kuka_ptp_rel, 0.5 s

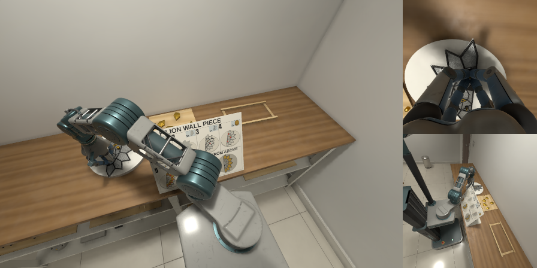R joints -31 -20 48 73 0 58 4, 508 462 55, 0 1 -100, 68 73 1, 6, tips 0 -12 159, 12 0 158, 0 13 158, -13 0 158. Torso joints 576. Base. Camera 11 140 741, 59 -19 -79, -30 -95 0

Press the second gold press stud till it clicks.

PTP_REL {A1 -0.01, A2 0.09, A3 0.83, A4 -0.14, A5 -0.02, A6 -0.65, A7 -0.07}
GRIP(0.0)
SET_thumb({thumb_x 0.0, thumb_y 4.7, thumb_z -3.1})
SET_index({index_x -4.4, index_y 0.0, index_z -4.0})
SET_middle({middle_x 0.0, middle_y -9.9, middle_z -4.4})
SET_ring({ring_x 6.4, ring_y 0.0, ring_z -4.2})
